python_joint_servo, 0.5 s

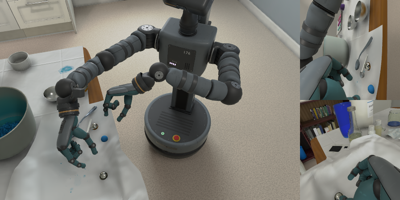R joints 95 19 -56 31 -95 61 -147, 691 -116 85, 12 70 -70, 98 -18 -1, 22, tips 15 21 124, 15 72 125, 6 43 74, -10 40 66, -22 39 59. L joints 101 14 -75 87 74 -55 -22, 521 -121 83, 67 -8 -74, 0 99 -10, 20, tips 15 -22 124, 15 -71 126, 7 -44 74, -10 -40 66, -21 -39 60. Torso joints 400. Camera 914 183 741, -59 -25 -77, -38 92 0
right.servo_j([1.666, 0.336, -0.978, 0.548, -1.667, 1.071, -2.569])
right.gripper.move(0.022)
right.move_thumb(0.015, 0.021, 0.124)
right.move_index(0.015, 0.072, 0.125)
right.move_middle(0.006, 0.043, 0.074)
right.move_ring(-0.010, 0.040, 0.066)
right.move_little(-0.022, 0.039, 0.059)
left.servo_j([1.760, 0.240, -1.306, 1.521, 1.287, -0.964, -0.385])
left.gripper.move(0.020)
left.move_thumb(0.015, -0.022, 0.124)
left.move_index(0.015, -0.071, 0.126)
left.move_middle(0.007, -0.044, 0.074)
left.move_ring(-0.010, -0.040, 0.066)
left.move_little(-0.021, -0.039, 0.060)
torso.move(0.400)

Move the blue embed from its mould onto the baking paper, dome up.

right.servo_j([1.726, 0.320, -0.965, 0.447, -1.646, 1.115, -2.637])
right.move_middle(0.006, 0.044, 0.074)
left.servo_j([1.792, 0.274, -1.281, 1.596, 1.301, -1.011, -0.337])
left.move_thumb(0.015, -0.022, 0.125)
